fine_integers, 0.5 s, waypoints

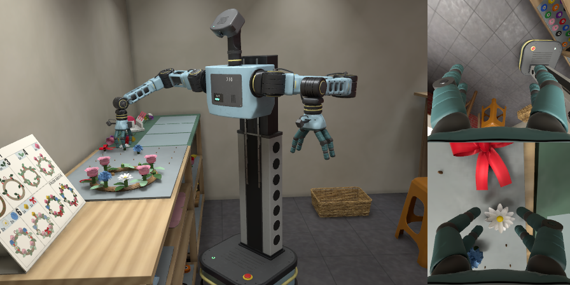R 342 -573 45, 4 1 -100, -81 -59 -4, 58, tips 19 -37 131, 19 37 131, -19 37 131, -19 -37 131. L 202 500 159, 0 0 -100, 0 -100 0, 112, tips 19 66 131, 19 -66 131, -19 -66 131, -19 66 131. Base. Camera 1250 1149 513, -65 -72 -25, -73 68 -5
34221,-57276,4505,-27771,14160,-510,5767,1856,-3713,13088,1857,3674,13068,-1857,3747,13121,-1857,-3745,13148,20216,49962,15924,-31415,-5,23,11170,1857,6610,13105,1857,-6606,13105,-1857,-6606,13105,-1857,6613,13102,0,0,0

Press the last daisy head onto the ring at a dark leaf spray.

34170,-57317,3781,-27773,14166,-546,4035,1857,-2784,13167,1857,2830,13134,-1857,2774,13128,-1857,-2753,13153,20213,49988,15909,-31417,-5,15,11170,1857,6610,13105,1857,-6606,13105,-1857,-6607,13105,-1857,6614,13102,26,14,1
